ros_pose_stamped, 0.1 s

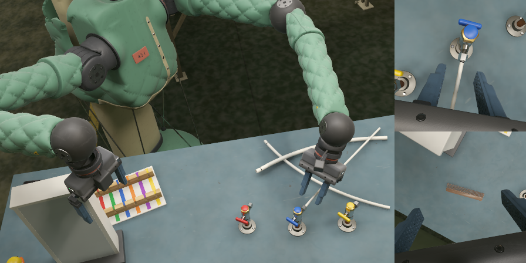R 608 -647 351, 0 0 -100, 0 100 0, 110. L 940 -256 98, -7 -49 -87, -99 13 0, 40. Camera 1221 -930 1195, -47 48 -74, 81 57 -14
right_pose: {position: {x: 0.6081, y: -0.6467, z: 0.3509}, orientation: {x: 0.001, y: -1.000, z: 0.000, w: 0.001}}
right_gripper: {position: 0.1100}
left_pose: {position: {x: 0.9397, y: -0.2561, z: 0.0980}, orientation: {x: 0.638, y: -0.726, z: 0.170, w: 0.194}}
left_gripper: {position: 0.0403}

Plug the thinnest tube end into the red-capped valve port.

right_pose: {position: {x: 0.6087, y: -0.6472, z: 0.3501}, orientation: {x: 0.001, y: -1.000, z: -0.001, w: 0.001}}
left_pose: {position: {x: 0.9382, y: -0.2653, z: 0.0698}, orientation: {x: 0.633, y: -0.728, z: 0.172, w: 0.196}}
